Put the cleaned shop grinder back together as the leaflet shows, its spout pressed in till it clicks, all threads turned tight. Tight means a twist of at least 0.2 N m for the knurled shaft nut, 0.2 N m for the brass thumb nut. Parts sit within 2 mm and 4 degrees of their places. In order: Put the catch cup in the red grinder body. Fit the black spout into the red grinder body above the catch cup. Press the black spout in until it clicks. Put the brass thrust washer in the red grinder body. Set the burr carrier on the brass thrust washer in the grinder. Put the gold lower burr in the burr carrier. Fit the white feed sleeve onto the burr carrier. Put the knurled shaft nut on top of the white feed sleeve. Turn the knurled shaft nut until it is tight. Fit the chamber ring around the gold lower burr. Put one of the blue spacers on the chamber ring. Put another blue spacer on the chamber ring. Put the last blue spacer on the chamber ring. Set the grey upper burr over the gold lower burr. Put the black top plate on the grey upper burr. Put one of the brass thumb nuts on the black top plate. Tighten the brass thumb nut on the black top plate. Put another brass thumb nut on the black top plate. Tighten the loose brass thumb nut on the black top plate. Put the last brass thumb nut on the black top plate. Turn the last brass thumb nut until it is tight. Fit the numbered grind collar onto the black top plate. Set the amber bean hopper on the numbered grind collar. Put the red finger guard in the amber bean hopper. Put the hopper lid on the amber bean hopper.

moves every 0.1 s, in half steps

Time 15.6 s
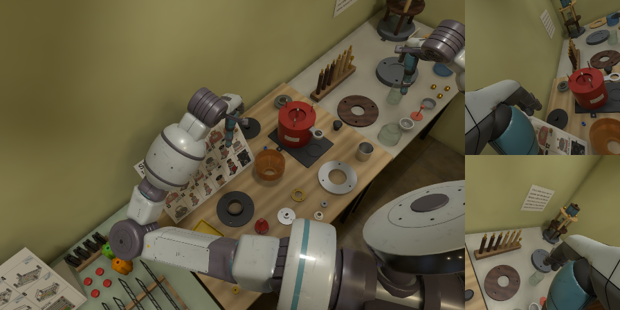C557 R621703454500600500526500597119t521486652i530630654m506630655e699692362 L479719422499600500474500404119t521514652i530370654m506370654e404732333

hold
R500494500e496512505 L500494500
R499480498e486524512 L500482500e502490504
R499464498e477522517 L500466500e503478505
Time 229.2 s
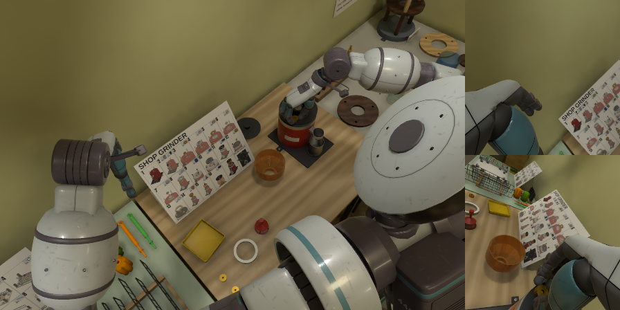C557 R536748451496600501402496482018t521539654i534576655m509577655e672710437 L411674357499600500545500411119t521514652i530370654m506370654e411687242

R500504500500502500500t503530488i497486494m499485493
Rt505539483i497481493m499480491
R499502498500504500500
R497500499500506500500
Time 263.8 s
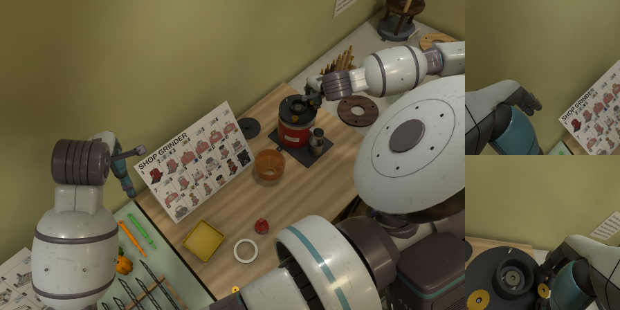C557 R554749468502600504489496599020t516539651i533579653m509581654e671679443 L411674357500600500545500411119t521514652i530370654m506370654e411687242

R502500499501460502500t505498502i500504502m500496501
R500500500501484502500t504501502
Rt502503501i500502500m500495500
Rt502505500m500499499
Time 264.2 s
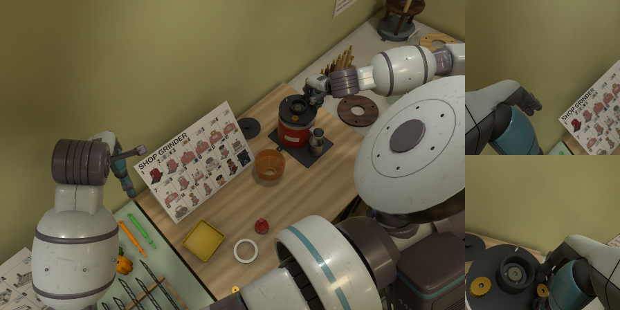C557 R554748468501600505471496596021t520539654i533583655m509578655e677679439 L411674357500600500545500411119t521514652i530370654m506370654e411687242

Rt502506500
R500504500500498500500t501502499i500498499m500498499
R500504500500500500500t503516495i499491498m500491497
Rt504529489i499485496m499484494
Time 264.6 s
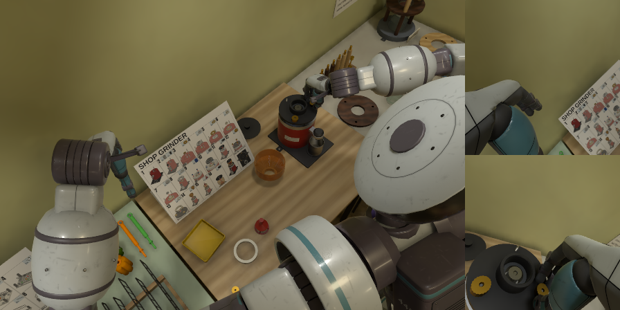C557 R555749468501600504471496596016t521542653i533579654m509578655e677679439 L411674357499600499545500411119t521514652i530370654m506370654e411687242

R498502501500502500500t505538483i498482494m499479490
R498502501500504500500
R498502501501506502500t506537483
R498502501501508502500
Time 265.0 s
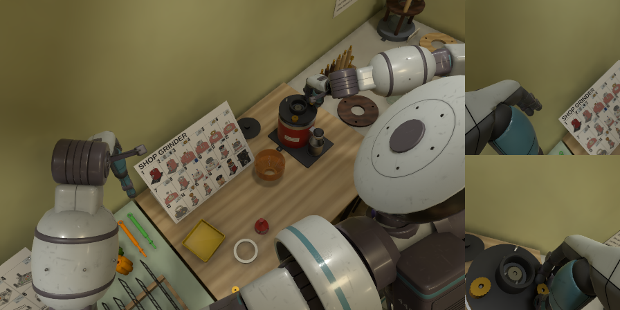C557 R555749468500600504473496596014t520543652i533577653m509577654e677680439 L411674357499600500545500411119t521514652i530370654m506370654e411687242

R498502501500516500500e481498510
R498502501500524500500
R496502502501526502500
R498502501501528502500
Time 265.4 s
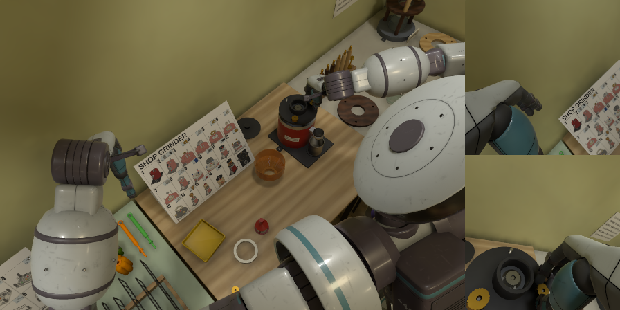C557 R554749468500600505490495599014t517543652i533577653m510578654e673680442 L411674357499600499545500411119t521514652i530370654m506370654e411687242

R498502501500528500500
R499500503500528500500e466496516
R499500503500528500500t512536484m497477490
R501502502500528500500
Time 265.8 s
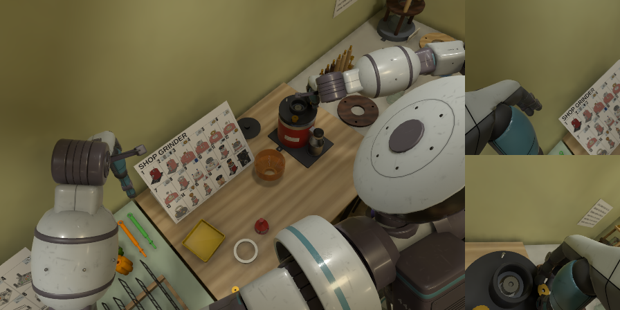C557 R554749468500600504507496600014t515543652i533576653m509578655e666680445 L411674357499600499545500411119t521514652i530370654m506370654e411687242

R501502502500528500500t513537484i498488496
R499500503501528502500i498486495m501481491
R499500503501526502500t513536484i497485495m501484492
R497500504500526500500
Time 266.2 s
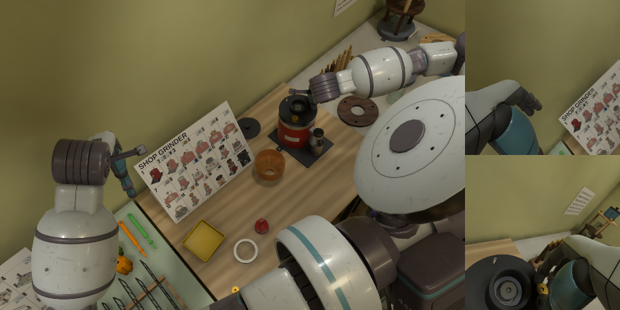C557 R554749467500600504529496596011t516544652i535577653m508574654e661682447 L411674357499600499545500411119t521514652i530370654m506370654e411687242

R497500504500528500500e468500513
R499500503500528500500
R499500503500528500500
R499500503501526502500t514536484e471492509
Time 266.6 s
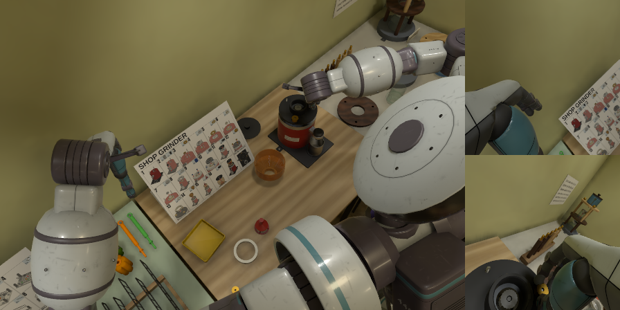C557 R554749467500600504547496588011t516544652i534576653m507574654e655683449 L411674357499600499545500411119t521514652i530370654m506370654e411687242

R499500503500516500500
hold
Rt515537483
hold
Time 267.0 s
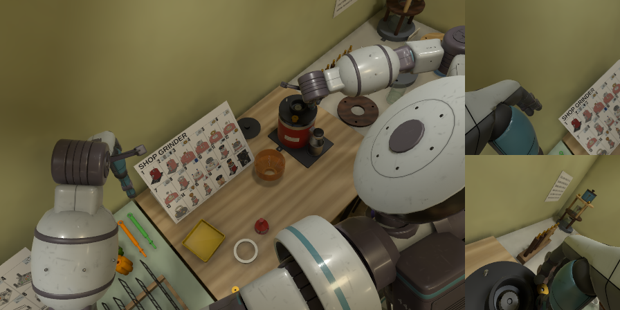C557 R554749467501600504550496586011t517544652i534576653m507574654e653681450 L411674357500600499545500411119t521514652i530370654m506370654e411687242

hold
Rt511528489i497488496m500487494
Rt504510497i499496498m500495498
Rt500499500i500501500m500501500
hold
Rt501500500i500501500m500501500
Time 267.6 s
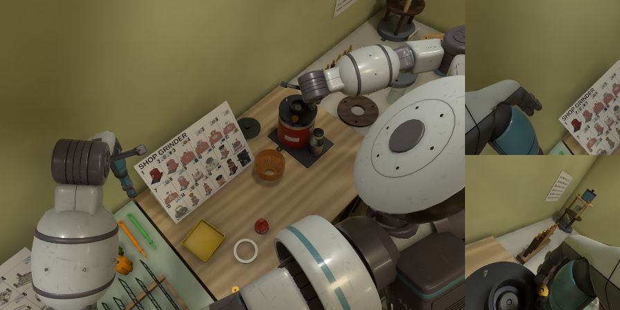C557 R554749468501600504551496586015t516541652i535578653m507575654e653681450 L411674357500600500545500411119t521514652i530370654m506370654e411687242

Rt501500500i500501500m500501500
Rt501498500i500503500m500503500
Rt503493500i500507501m501507500
Rt505492500i499506501m502507500
R500502500t506492501m502504501
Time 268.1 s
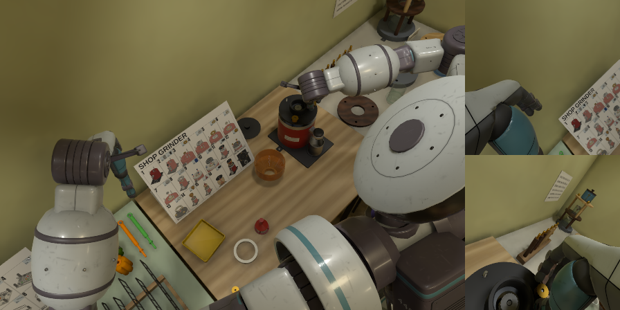C557 R554749468501600504551496586027t519536652i534584654m508582654e653681450 L411674357500600499545500411119t521514652i530370654m506370654e411687242

R500498500t505494501i499500501
R499484498i500499500e498474501
R497468495t501496500i500501500m500502500e492448502
R481462476501494502500i500501500e480434504
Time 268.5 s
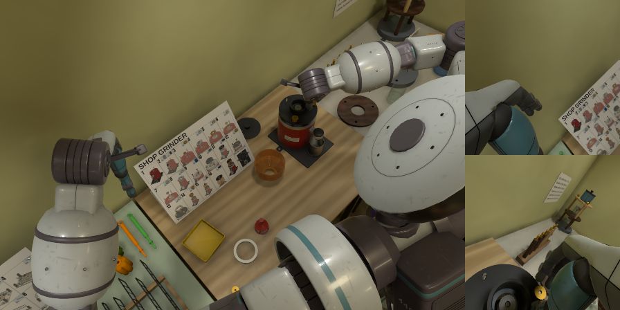C557 R554745467500600504551496586034t523530653i534584655m509583655e652676450 L411674358499600499545500411119t521514652i530370654m506370654e411687242

R464468454500486500500t500499500e465430507
R450476436499476498500t499502500e452432508
R442482427499468498500i500499500e447458508
R441484420498464501500t499502500e456478508
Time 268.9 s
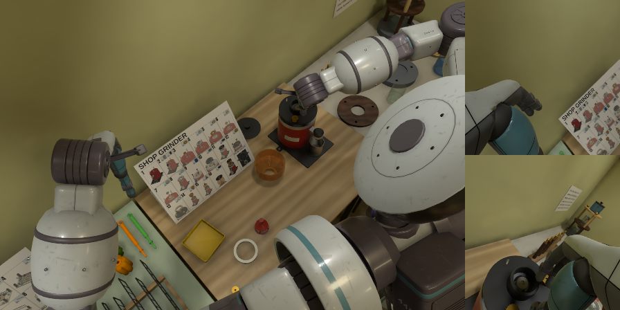C557 R543740455500600505536496593035t522530653i534585655m509585655e642663452 L411674357499600499545500411119t521514652i530370654m506370654e411687242

R444484421498464501500e454488507
R445478423498464501500e453482505
R447482419497462499500e453488505
R447482419497462499500e449486502
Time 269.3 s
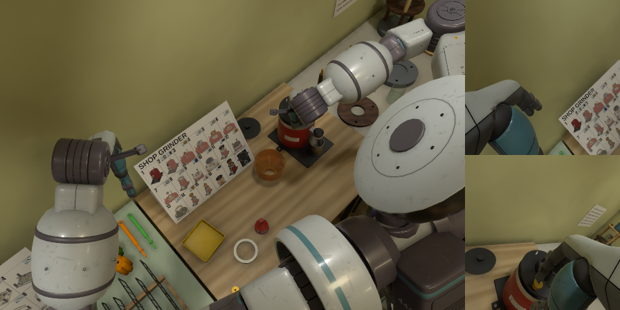C557 R531736437499600504508496600034t522531653i534585655m509585655e632659454 L411674357499600499545500411119t521514652i530370654m506370654e411687242

R449488418498464501500e446486502
R452488419498464501500e449488502
R453492416497462499500e446490502
R453492416498462501500e445490500
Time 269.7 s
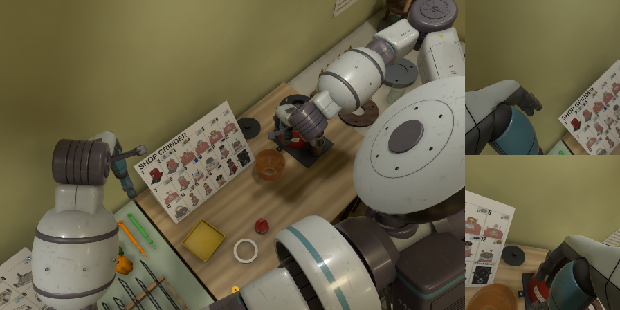C557 R520734419499600503480497598034t522531653i534585655m509585655e619657454 L411675357500600499545499411119t521514652i530370654m506370654e411687242

R453490416498464501500e443490499
R455502413497464499500e438498499
R455504413498464501500e434498495
R456508415498464501500e433504493
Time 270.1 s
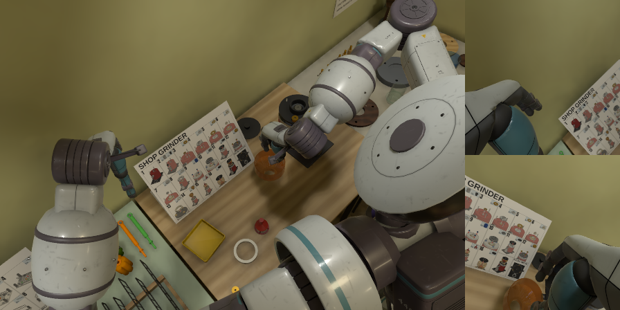C557 R510733401499600502454497589034t522531653i534585655m509585655e604655453 L411674357499600499545500411119t521514652i530370654m506370654e411687242

R457514412498462501500e433510493
R457516412498462501500e429528490
R458520414498464501500e433540493
R460526413497464499500e430534488
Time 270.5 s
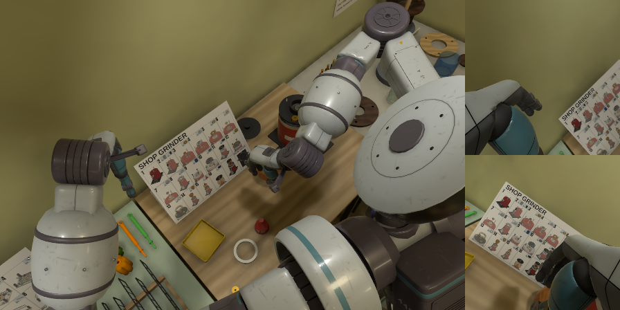C557 R500737381499600502431498572034t522531653i534585655m509585655e587660451 L411674357499600499545500411119t521514652i530370654m506370654e411687242

R460528413497462499500e428524480
R460532413498462501500e430522479
R463536413498464501500e431528478
R463540415498464501500e431532473
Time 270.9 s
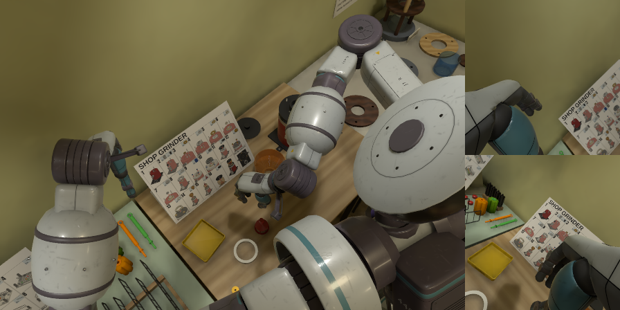C557 R492743365499600501415499553034t522531653i534585655m509585655e571665447 L411674357499600499545500411119t521514652i530370654m506370654e411687242

R464542417498464501500e436532473
R466548416498462501500e440538473
R467550418498462501500e440536469
R468554420498464501500e445546470
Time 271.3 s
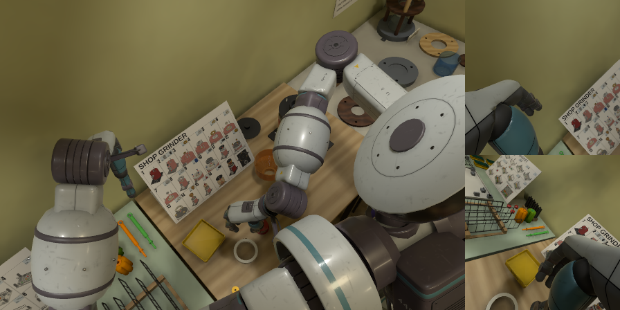C557 R483754344500600501403499524034t522531653i534585655m509585655e556671440 L411674357499600499545500411119t521514652i530370654m506370654e411687242

R469558421498464501500e459592474
R471560425498464501500e477636478
R475564425498464501500e490662473
R477564428498464501500e503660467
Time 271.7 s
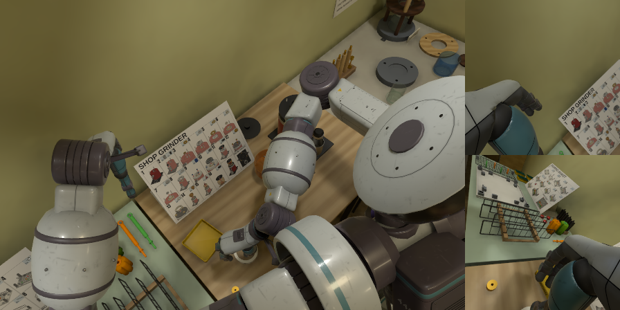C557 R478765329500600500400500500034t522531653i534585655m509585655e548696434 L411675357500600499545500411119t521514652i530370654m506370654e411687242

R481568431498464501500e510656460
R484570436498464501500e519650456
R489568445501468502500e527640454
R493554461501476502500e530608459
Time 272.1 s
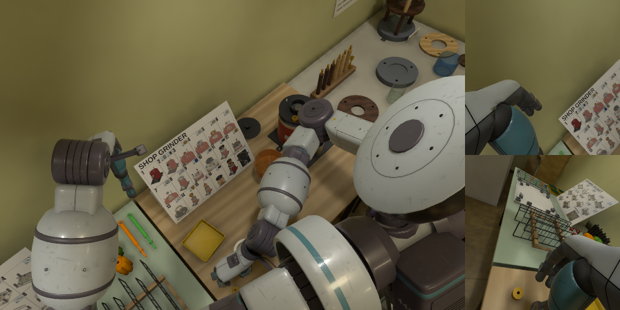C557 R473781312500600501405500470034t522531653i534585655m509585655e550727424 L411674357499600500545500411119t521514652i530370654m506370654e411687242

R496540475498484501500e527576470
R499520489498492501500e517540484
Re507516496
hold
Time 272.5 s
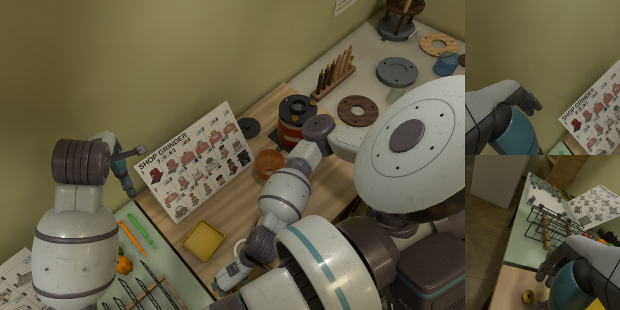C557 R473786309500600500407500463034t522531653i534585655m509585655e554738420 L411674357499600499545500411119t521514652i530370654m506370654e411687242

R500500500500500500500
R499502498
R502516495e516532487
R504530491e531562474
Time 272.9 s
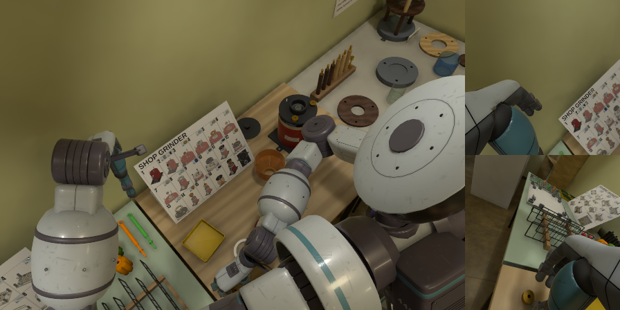C557 R473787309500600500407500463034t522531653i534585655m509585655e555740418 L411674357499600500545500411119t521514652i530370654m506370654e411687242

R504540491e539574468
R502542492500498500500e538568466
R502536495e533554473
R502526499e526538481
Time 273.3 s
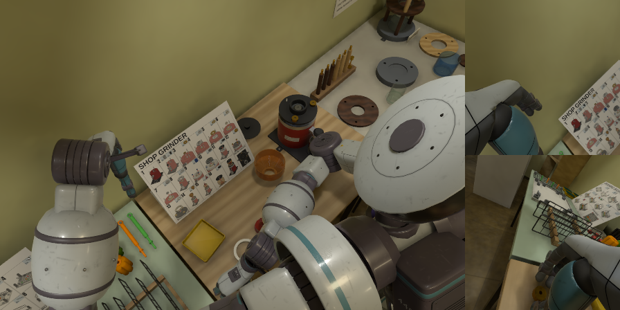C557 R473796307500600500408500462034t522531653i534585655m509585655e563754411 L411674357500600500545500411119t521514652i530370654m506370654e411687242

hold
R500504500
hold
Rt500501500i500498500m500498500
Rt500504500i500494500m500495500
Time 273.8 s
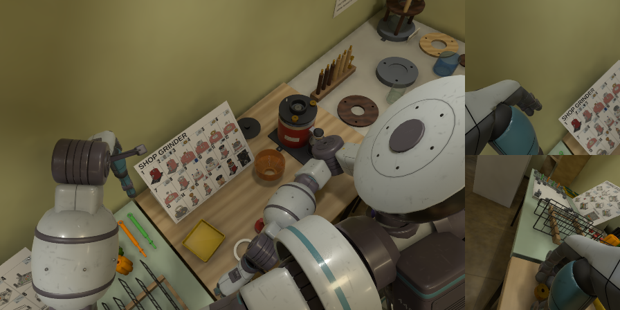C557 R474797307500600500408500462033t522531653i534584655m509585655e564757410 L411674357499600499545500411119t521514652i530370654m506370654e411687242

Rm500495500
Rt500505500i500494500m500494500
Rt500505500i500494500m500494500
Rt500505500i500494500m500494500
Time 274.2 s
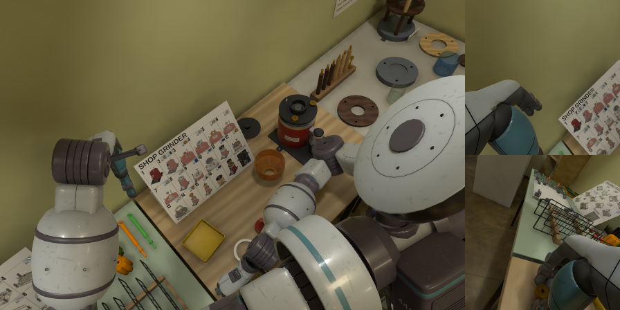C557 R474797307500600500408500462025t522533653i534578655m509579655e564757410 L411674357499600499545500411119t521514652i530370654m506370654e411687242

Rt500505500i500494500m500494500
Rt500506500i500493500m500494500
Rt500502499i500498499m500499499
Rt500509498i499497498m500497498
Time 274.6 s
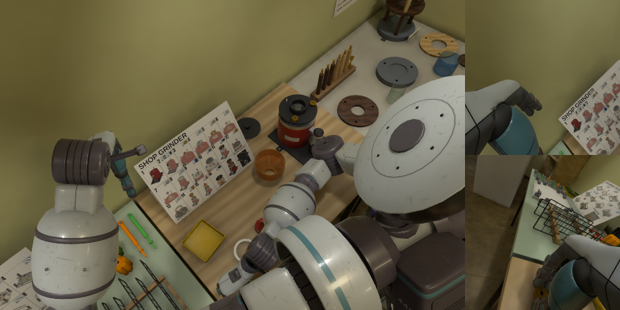C557 R474797307500600500408500462017t521535654i534571655m509573655e564756410 L411674357499600499545500411119t521514652i530370654m506370654e411687242

Rt501516495i498494497m500495496
Rt502521494i498492497m500492496
R500500500
R499484503t502518495i498491497e510516490
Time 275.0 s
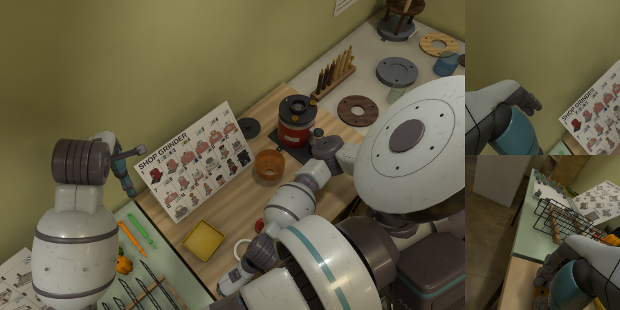C557 R474797307500600500408501462014t521538653i534572654m509572654e564757410 L411674357499600499545500411119t521514652i530370654m506370654e411687242

R499466507m499492497e517524484
R501452527e514502504
R500444550e511476533
R497442574e515458553
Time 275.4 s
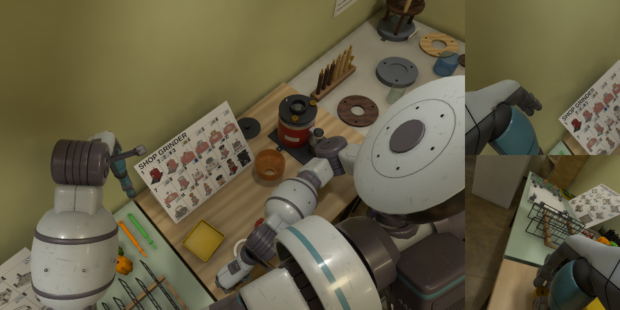C557 R474788313500600500408500462014t521538653i533572655m509572654e567757412 L411674357500600500545500411119t521514652i530370654m506370654e411687242

R495442587
R494444594
R494450594499498498500
R495452596
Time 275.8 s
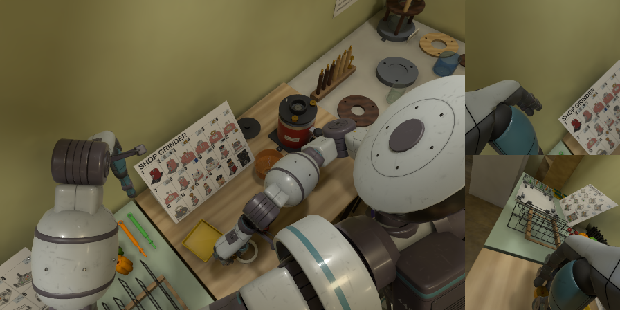C557 R473776333500600500408500461014t521538653i533572655m509572654e574747425 L411674357500600500545500411119t521514652i530370654m506370654e411687242

R496454598e537446555
R497458599502498499500
R499460600
R501462599
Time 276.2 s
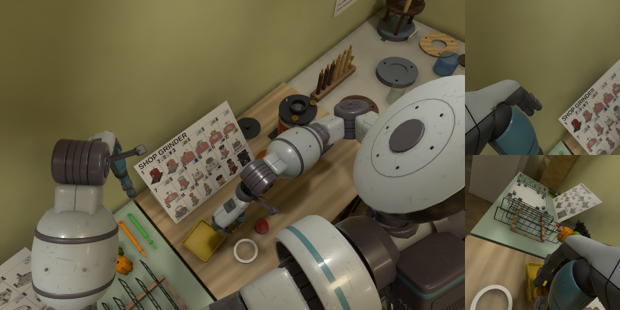C557 R473766354500600500408500460014t521538653i533572655m509572654e583736436 L411674357500600500545500411119t521514652i530370654m506370654e411687242

R502462601500500500500
R505464602500498500500
R508466603
R509468602e548458531
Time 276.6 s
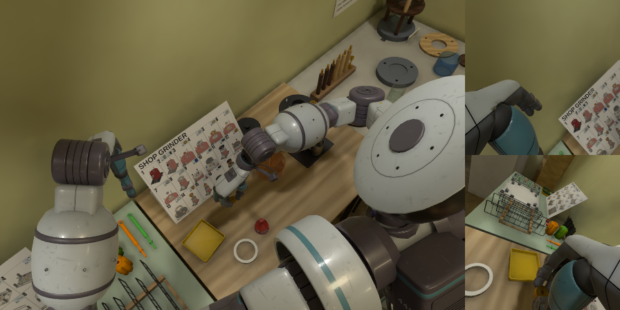C557 R474758377500600500409500459014t521538653i533572655m509572654e594727443 L411674357500600500545500411119t521514652i530370654m506370654e411687242

R511468601
R514468602500498500500
R518468601
R521472602
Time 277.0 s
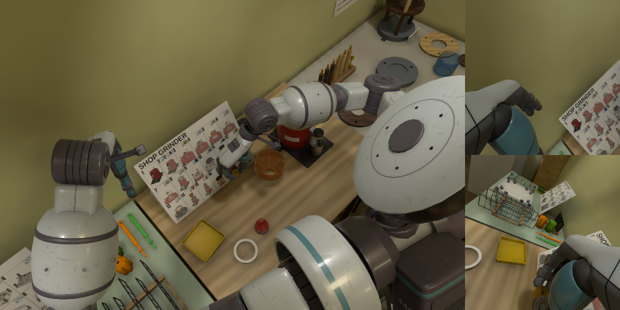C557 R477751396500600500409499458014t521538653i533572655m509572654e605720448 L411674357500600500545500411119t521514652i530370654m506370654e411687242

R523474601501498497500
R525474602
R529474600
R533476600e543474509
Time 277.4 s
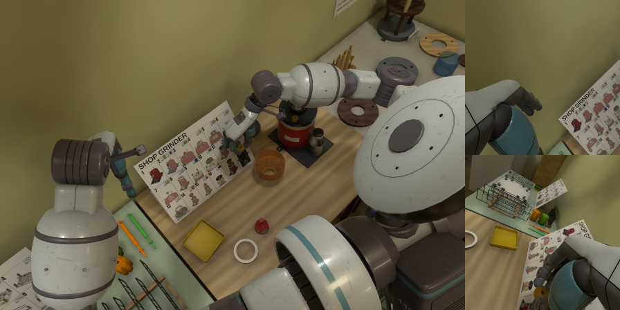C557 R483745418500600500410500457014t521538653i533572655m509572654e615715450 L411674357500600500545500411119t521514652i530370654m506370654e411687242

R535478599502498499500e542474507
R540480599e541478505
R545484596e540484503
R548486594500498500500e542486502
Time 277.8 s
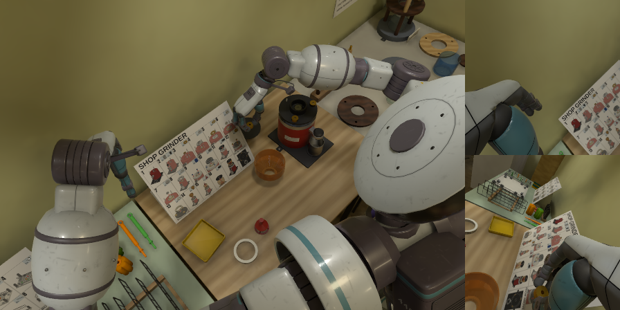C557 R493740442500600500410500456014t521538653i533572655m509572654e624711451 L411674357500600500545500411119t521514652i530370654m506370654e411687242

R554486591
R559490589
R564494586
R570500580501498497500
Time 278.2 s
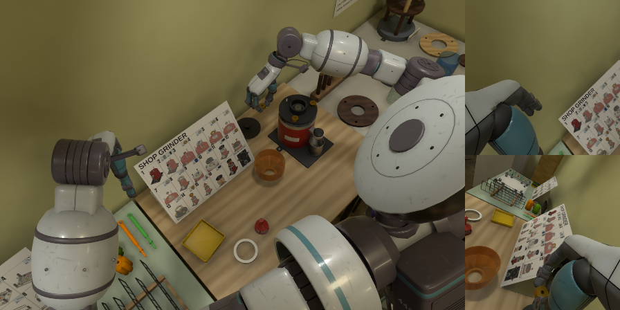C557 R506738462500600500411500455014t521538653i533572655m509572654e634709451 L411674357500600500545500411119t521514652i530370654m506370654e411687242

R576504573e552488495
R581514561e561492490
R582520547e560500486
R567520528e551502486
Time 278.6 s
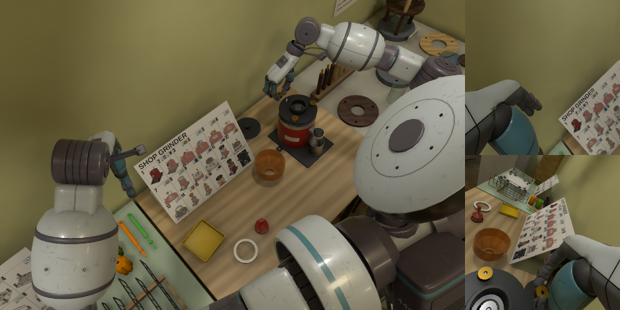C557 R524740475500600500411500454014t521538653i533572655m509572654e646708448 L411674357500600500545500411119t521514652i530370654m506370654e411687242

R546516514
R521510505
hold
R497498499500500500500
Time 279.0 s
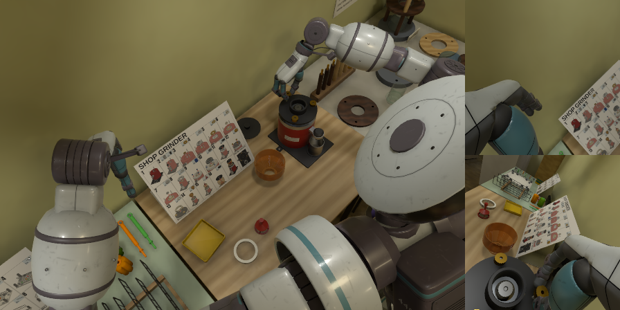C557 R530742477500600500411500454014t521538653i533572655m509572654e651708447 L411674357499600500545500411119t521514652i530370654m506370654e411687242

hold
R500502500
R499508498498500501500
R498516496
